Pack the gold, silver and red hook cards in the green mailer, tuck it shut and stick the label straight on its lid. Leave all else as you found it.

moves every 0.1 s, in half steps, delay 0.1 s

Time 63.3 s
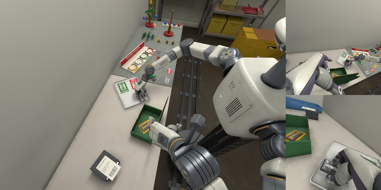C554 R501725406515594469410500456027t515518624i515575625m507543570r490540562l479539556e584647460 L523623303529569566594490468072t515512623i515394624m506457574r490460566l478461560e574623201

R500496500m500500497r500500497l500500498
R500482500m500500497l500500498
R500462500m500500497r500501497l500500498
R500446500
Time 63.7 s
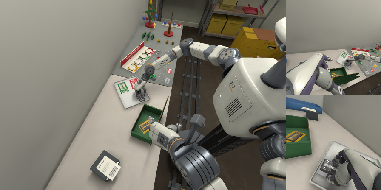C554 R501722406515594469410500456027t515518624i515575625m507543566r490540559l479540553e584645461 L523623304529569566594490468072t515512623i515394624m506457574r490460566l478461560e574623201

R500442500m500500497l500501498e503466514
R498446500m500501498r499501498
R500454500500500498500
R500474500
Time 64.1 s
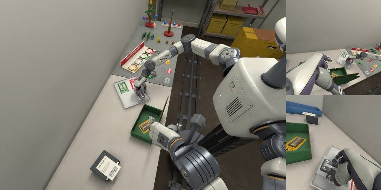C554 R501712406515594469410500456027t515518624i515575625m507544563r490541556l478541551e585639463 L523623303529569566594490468072t515512623i515394624m506457574r490460566l478461560e574623201

Rm500501499r500502499l500501500
hold
hold
R501482480496492500500
R502464458492484500500
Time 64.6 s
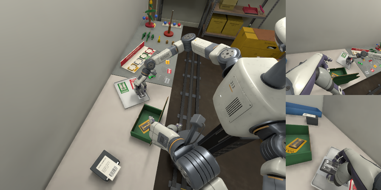C554 R501710405516594469411500455028t515518624i515575625m507545562r490543556l478542551e585639463 L523623304529569566594490468072t515512623i515394624m506457574r490460566l478461560e574623201

R504448430486474503500
R507444411486466503500
R514448395488462501500
R520460387492460500500
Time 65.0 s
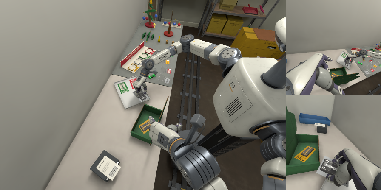C554 R502699389521591465422494438028t515518624i515575625m507545562r490543556l478542551e580641460 L523623304529569566594490468072t515512623i515394624m506457574r490460566l478461560e574623201

R527476380496460500500e446516463
R531488378500460502500e440514457
R535498380506462504500
R535508382508466504500
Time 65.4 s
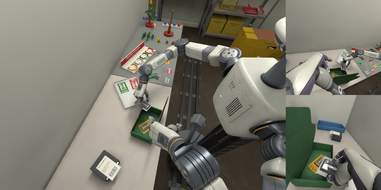C554 R508696365529591472441494419028t515518624i515575625m507545562r490543556l478542551e568644452 L523623304530569566594490468072t515512623i515394624m506457574r490460566l478461560e574623201

R538518386512468503500
R536530394512470503500
R528548420510478503500
R514564455504488502500
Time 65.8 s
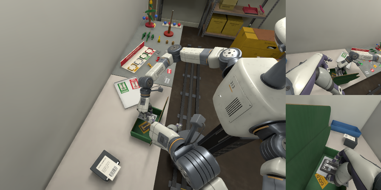C554 R515702346531594485458499409028t515518624i515575625m507545562r490543556l478542551e557649440 L523623303529569566594490468072t515512623i515394624m506457574r490460566l478461560e574623201

R507578484502496500500e497530474
R502578498e503528482
R500572502
R500562500
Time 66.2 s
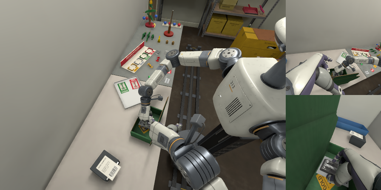C554 R515717344532594486460500408028t515518624i515575625m507545562r490543556l478542551e557655435 L523623304529569566594490468072t515512623i515394624m506457574r490460566l478461560e574623201

R500536498
R500514500
hold
R500500502
